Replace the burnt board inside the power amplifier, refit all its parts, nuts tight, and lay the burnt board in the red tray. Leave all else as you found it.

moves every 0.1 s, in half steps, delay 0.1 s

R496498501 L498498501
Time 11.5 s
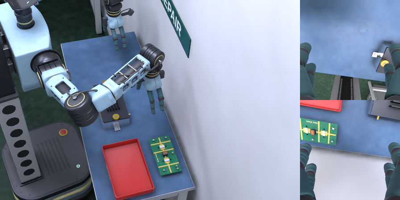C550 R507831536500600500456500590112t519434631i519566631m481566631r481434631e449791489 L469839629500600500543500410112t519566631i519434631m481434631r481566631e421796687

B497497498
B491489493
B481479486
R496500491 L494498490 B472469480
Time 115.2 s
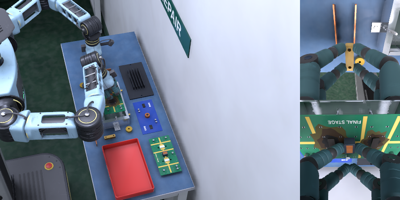C550 R471859566536593511473499596010t519486630i519513631m481505629r481494629e455807484 L447862608500600500526500404007t519511631i519487631m481488631r481512631e391809659

R526460391
R530482369 L499498498
R532500360e462506369
R533512356
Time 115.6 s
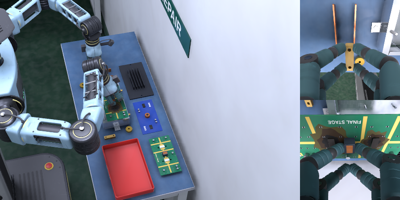C550 R475852549536592511473499596010t519486630i519513631m481505629r481494629e452805470 L448862608500600500526500404007t519511631i519487631m481488631r481512631e391809659

R533520356
R532524358498500501500
R532530358
R534534360
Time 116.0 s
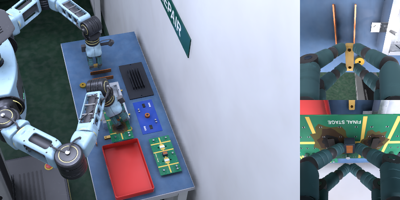C550 R481856526536593511473499596010t519486630i519513631m481505629r481494629e443807448 L448861608500600500526500404007t519511631i519487631m481488631r481512631e391810659

R531538362
R531540362498500500500
R529542371
R526542385 Lt500489495r500482491
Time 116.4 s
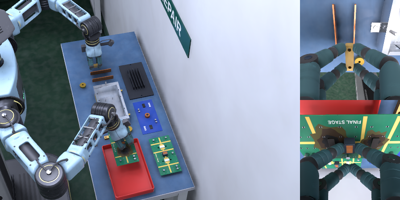C550 R487862503536593511472499596010t519486630i519513631m481505629r481494629e429811433 L448861608500600500526500404007t519511631i519487631m481488631r481512631e391810659

R519540412
R511536447
R504526474
hold
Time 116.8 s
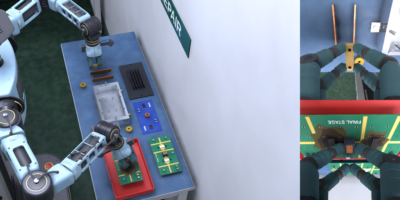C550 R490869490536593511472499596010t519486630i519513631m481505629r481494629e420813426 L448861608500600500526500404008t519511631i519487631m481488631r481512631e391810659

hold
hold
R498500501
hold
hold
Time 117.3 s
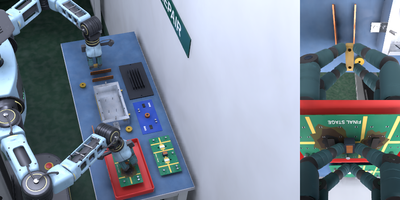C550 R490870489536593510473500596010t519486630i519513631m481505629r481494629e419813426 L448861608500600500526500404008t519511631i519487631m481488631r481512631e391810659

R500500502
R499502504500498500500
R499516504
R497530503
R498540501
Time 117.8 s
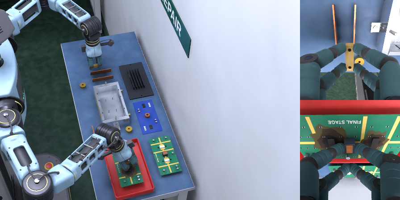C550 R490871490536593511472500596010t519486630i519513631m481505629r481494629e420813426 L448861608500600500526500404008t519511631i519487631m481488631r481512631e391810659

R498538501
R498530501
R498524501t500508497i500487495m500490495r500510495
R498514500t500503499i500495498m500497498r500503498
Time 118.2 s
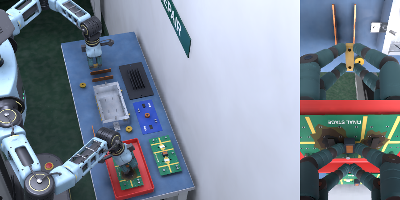C550 R490877490536593511472500596010t519486630i519513631m481505629r481494629e420815427 L448861608500600500526500404008t519511631i519487631m481488631r481512631e391810659

R498508500t500499500i500501500m500501500r500499500
Rt500497500i500503500m500503500r500497500
Rt500495500i500505500m500505500r500495500
Rt500494500i500506500m500511501r500491501
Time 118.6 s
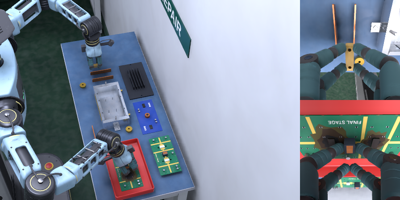C550 R490879490536593511472500596014t519484631i519515631m481507630r481492630e421815427 L448861608500600500526500404008t519511631i519487631m481488631r481512631e391810659

Ri500506500m500510501r500491501
Rt500495501i500506500m500508501r500493501
Rt500496501
Rt500496501
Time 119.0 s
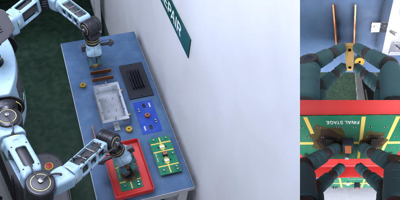C550 R490879490536593511472500596024t519480630i519520631m481517631r481483630e421815427 L448861608500600500526500404008t519511631i519487631m481488631r481512631e391810659

Rt500501499i500497499m500497499r500503499
Rt500507498i500489497m500490497r500510497
Rt500512496i500482494m500484494r500516494
Ri500484495m500486494r500514494
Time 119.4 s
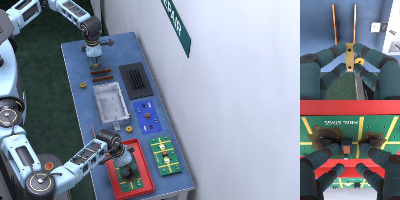C550 R490880490536593511472500596023t519480630i519519630m481515630r481485630e421815427 L448861608500600500526500404008t519511631i519487631m481488631r481512631e391810659

Rt500496502i500506503m500509503r500491503
Rt500495503i500509504
Rt500495503i500510503r500488504
R498498501t500496502i500504502
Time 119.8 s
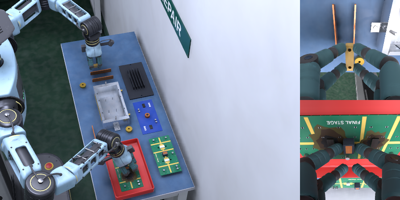C550 R490880490536593511472500596018t519482630i519517630m481514630r481486629e421815427 L448861608500600500526500404008t519511631i519487631m481488631r481512631e391810659

Ri500502500
R498500501
Rm500501500
Rt500498500i500499500
hold
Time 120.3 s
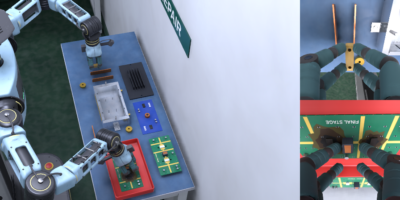C550 R490879490536593511472500596025t519479632i519520631m481519631r481481631e421815427 L448861608500600500526500404008t519511631i519487631m481488631r481512631e391810659

Rt500499500i500499500
R498494500
R498484500
R503466503
R511446507t500501500
R533434516t500501499
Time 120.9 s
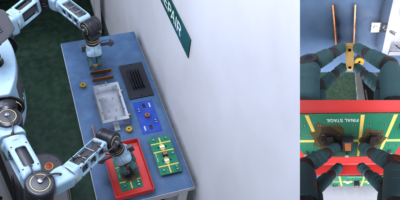C550 R490877490536593511472500596025t519479632i519520631m481519631r481481631e421815427 L448861608500600500526500404008t519511631i519487631m481488631r481512631e391810659

R563432530
R591444541
R611460550500502500500
R621478554
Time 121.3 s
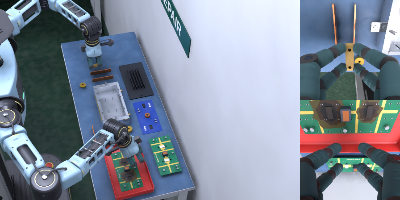C550 R499867494535593511472500596024t519480631i519520631m481520631r481481631e427814431 L447861608500600500526500404008t519511631i519487631m481488631r481512631e391810659

R620494556
R611508552e574486594 Le498500500
R592522543499502496500
R567530531 Lt500490496m500520490r500482490
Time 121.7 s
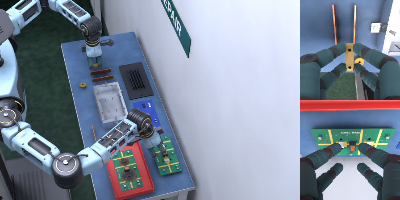C550 R518866502534593511472499596024t519480631i519520631m481520631r481481631e441814446 L448861608500600500526500404008t519511631i519487631m481488631r481512631e391810659

R537534517
R515528508
R502518500
hold
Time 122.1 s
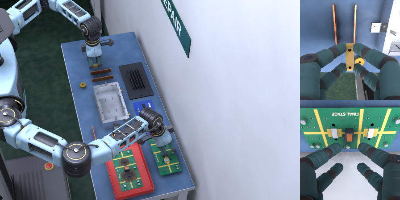C550 R527870506536593510473500596024t519480631i519520631m481520631r481481631e446813454 L448862608500600500526500404008t519511631i519488631m481489631r481512630e391810659

hold
hold
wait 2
R500500500502500500500
R502504499
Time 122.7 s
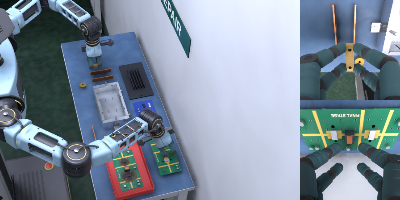C550 R527872506536593510473500596024t519480631i519520631m481520631r481481631e446814454 L448861608500600500526500404008t519511631i519488631m481489631r481512630e391810659

R502514499
R500524500
R498528500
R498524500t500504500i500494500m500495500r500505500
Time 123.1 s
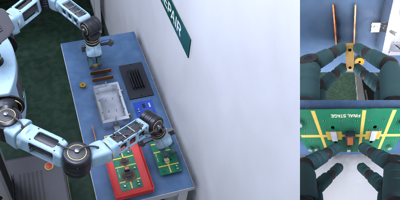C550 R528873506536593511473499596024t519480631i519520631m481520631r481481631e447815454 L448861608500600500526500404008t519511631i519488631m481489631r481512630e391810659

R498516500
Rt500504500i500494500m500495500r500505500
Rt500504500i500494500m500495500r500505500
Rt500504500i500495500m500495500r500505500
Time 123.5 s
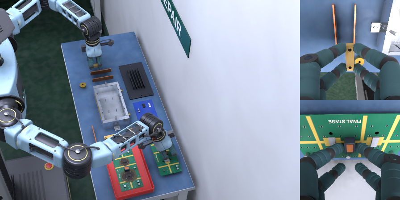C550 R528877506536593511473499596015t519484631i519515631m481515631r481485631e447816454 L448861608500600500526500404008t519511631i519488631m481489631r481512630e391810659

Rt500501499i500496498m500498499r500502499
Rt500505498i500490496m500492497r500507497
Rt500510496i500483492m500487494r500513494
Rt500511495i500482491m500486493r500514493
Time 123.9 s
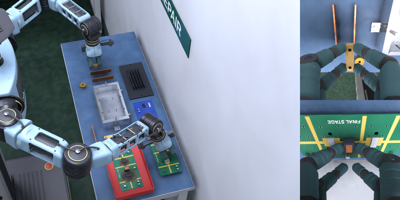C550 R528877506536593511473499596012t519485631i519513631m481510630r481490630e447816454 L448861608500600500526500404008t519511631i519488631m481489631r481512630e391810659

R496494501t500512495i500482491m500489494r500511494
R496484501i500482492
R487468513m500490495r500510495
R470456532
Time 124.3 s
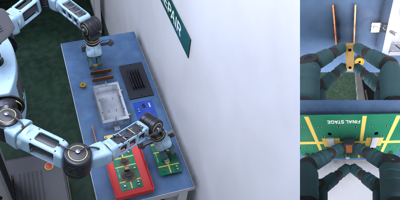C550 R528877506536593511473499596010t519486630i519512631m481506628r481494628e447816454 L448862608500600500526500404008t519511631i519488631m481489631r481512630e391810659

R448446553
R429440573
R415438587e505470512 Le500500498
R410440593e511470521
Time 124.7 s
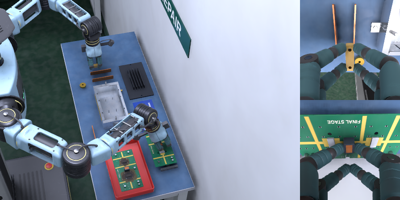C550 R521869513536593511473499596010t519486630i519512631m481506628r481494628e446813453 L448861608500600500526500404008t519511631i519488631m481489631r481512630e391810659

R407444597e513466530
R404446598e515472539 Le504496499
R404450600e519474548
R403454602
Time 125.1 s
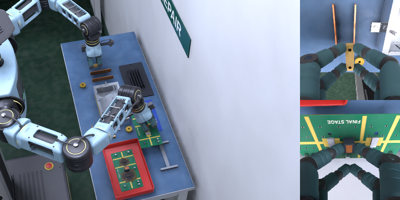C550 R507860528537592510473500596010t519486630i519512631m481506628r481494628e448808457 L448862608500600500526500404008t519511631i519488631m481489631r481512630e391810659

R401460602
R401466604
R399476603
R399486603e517484591
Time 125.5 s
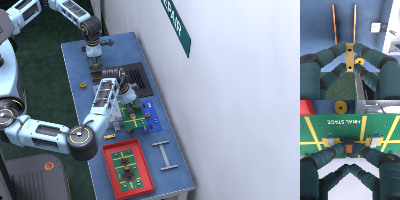C550 R493854543536593510473500596010t519486630i519512631m481506628r481494628e451805466 L448861608500600500526500404008t519511631i519488631m481489631r481512630e391809659

R404506598500500500500e513488590
R415530588
R435554566
R457574541
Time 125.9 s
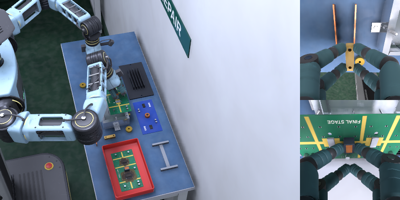C550 R476853562537593510474500596010t519486630i519512631m481506628r481494628e454803480 L447862608500600500526500404008t519511631i519488631m481489631r481512630e391809659

R479576520
R490564506
R494542499
hold
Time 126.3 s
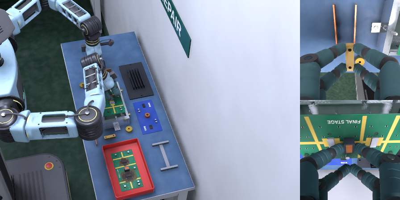C550 R471865568536593510474500596010t519486630i519512631m481506628r481494628e455808486 L448862608500600500526500404008t519511631i519488631m481489631r481512630e391809659

hold
hold
hold
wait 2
R500498498
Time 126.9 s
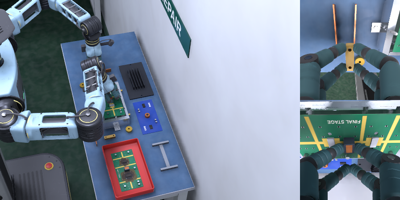C550 R471868567536593510473500596010t519486630i519512631m481506628r481494628e455809486 L448862608500600500526500404008t519511631i519488631m481489631r481512630e391809659

R501500496
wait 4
R498498500
R497500503
R497504503500498502500
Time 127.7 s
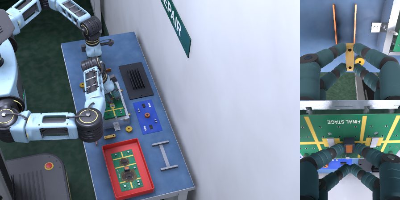C550 R471868567536593510473500596010t519486630i519512631m481506628r481494628e455809485 L448862608500600500526500404008t519511631i519488631m481489631r481512630e391809659

R497508503
R498510500
R498512500500500500500
R499512498
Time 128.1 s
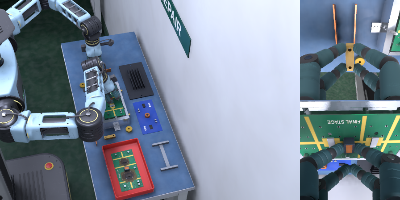C550 R471869568535593510473500596010t519486630i519512631m481506628r481494628e455810486 L448862608500600500526500404008t519511631i519488631m481489631r481512630e391809659

R498512500
R498514500
R498514500
R499514498
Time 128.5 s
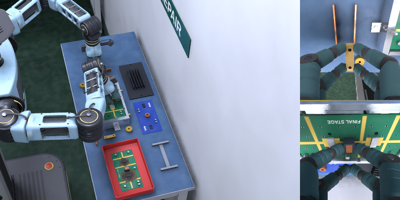C550 R471871568536593510473500596010t519486630i519512631m481506628r481494628e455811487 L448862608500600500526500404008t519511631i519488631m481489631r481512630e391809659

R499512498
R499512498
R499512498
R499514498
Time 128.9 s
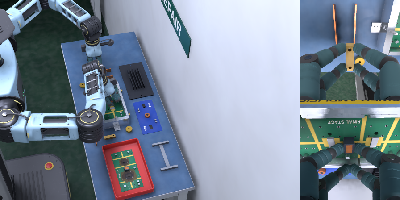C550 R471874568536593510473500596010t519486630i519512631m481506628r481494628e455812487 L448862608500600500526500404008t519511631i519488631m481489631r481512630e391809659

R497514497
R497514497
R498512500
R498512500
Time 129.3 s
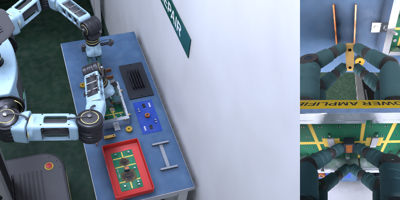C550 R471876568536593510473500596010t519486630i519512631m481506628r481494628e455813487 L448862608500600500526500404008t519511631i519488631m481489631r481512630e391809659

R498512500
R499510498
R499506498
hold
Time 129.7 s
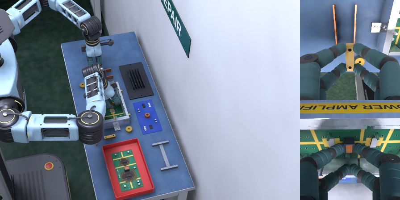C550 R471878568536593510473500596010t519486630i519512631m481506628r481494628e455815487 L448862608500600500526500404008t519511631i519488631m481489631r481512630e391809659

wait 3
Rt500506498i500490496m500495498r500505498
Rt500499500i500501500m500501500r500501500
Rt500498500i500502500m500502500r500498500
Rt500496500i500504500m500504500r500496500
R498498500r500496500
Ri500504500m500504500r500496500
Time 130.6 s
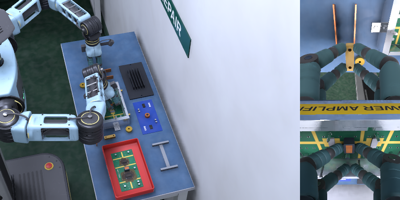C550 R471879568535593510473500596016t519483630i519515631m481508629r481492628e455815487 L447862608500600500526500404008t519511631i519488631m481489631r481512630e391809659

Rt500501500m500505501r500495501
Rt500500501i500503500m500506502r500494502
R499498498m500506502r500494502 L499496498
Rm500505502r500495502 L501494496
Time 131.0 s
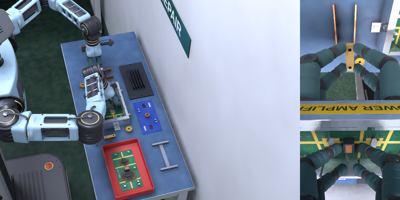C550 R471879568536593510473500596021t519482631i519519631m481513629r481487629e455815487 L447862608500600500526500404008t519511631i519488631m481489631r481512630e391809659

R499492498m500504501r500496501e500492498 L505490489
R499482498e500488498 L510488478
R499466498r500498500e501480496 L515490463
R499446496e499472494 L522494450
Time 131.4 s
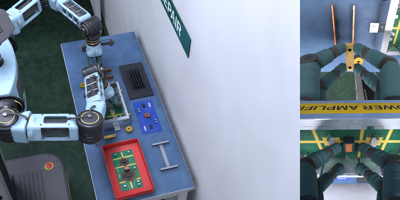C550 R471878568536593510473500596022t519481631i519520631m481518631r481482631e455814487 L448860607500600500526500404008t519511631i519488631m481489631r481512630e392809659

R499432479499500504500i500499500r500501500 L530500437
R497424454497500512500r500501500 L536506428
R496432423493500519500 L540510421
R494446396491500527500 L541518417t500489496r500482492
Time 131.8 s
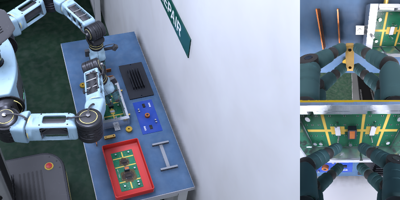C550 R471868565534594510473500596022t519481631i519519631m481519631r481482631e455809484 L453860598500600500526500404008t519511631i519488631m481489631r481512630e400808653

R493468377491500531500 L541526417
R493488369490502535500 L538532421
R492512371490502535500e471508398 L533540430
R491536374490500533500 L529546441
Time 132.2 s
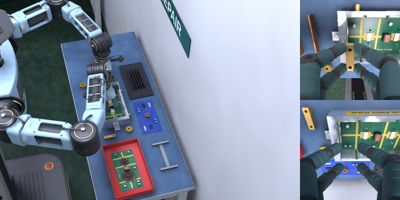C550 R470862547519598506473500596021t519481631i519519631m481519631r481482631e452807468 L460864585499600500526500404008t519512631i519488631m481489631r481512630e410810643

R492556395491500529500 L521548458
R492570422493500521500 L512546474
R495568453495502513500 L505540487
R495556478 L501530496
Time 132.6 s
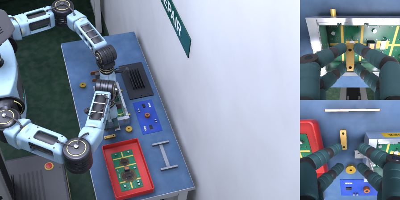C550 R468869529503600502473499596021t519481631i519519631m481519631r481482631e447811455 L464872576499600500526500404008t519512631i519488631m481489631r481512630e415813635

R496536491 L498518500
R497518497 L498508501
R498506500
hold
